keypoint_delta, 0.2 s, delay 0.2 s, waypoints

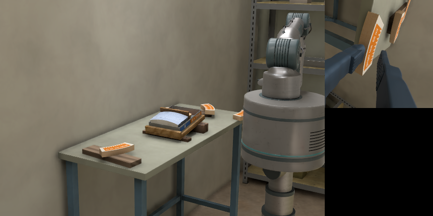R 474 645 2514, -79 37 49, -32 -93 19, 28. Camera 704, 0 25 97, 100 -1 0

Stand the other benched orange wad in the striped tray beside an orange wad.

R499500502511530495491472507
